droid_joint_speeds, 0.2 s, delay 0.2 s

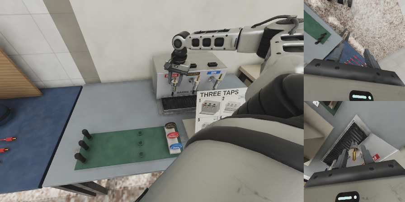R joints 98 80 -112 92 91 -76 80, 398 -477 945, 0 0 -100, 93 37 0, 41. L joints 112 78 -83 121 109 -111 46, 320 330 1159, 1 0 -100, 0 100 0, 61. Torso joints 469. Base. Head -42 47. Camera 100 -53 1341, 51 -45 -73, -66 -75 0

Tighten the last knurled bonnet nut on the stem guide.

[-0.13, 0.00, 0.16, -0.01, -0.03, -0.05, -2.04, 0.62, 0.00, 0.00, 0.00, 0.00, 0.00, 0.00, 0.00, 0.45, 0.000, 0.000, 0.000, 0.00, 0.00, 0.00]
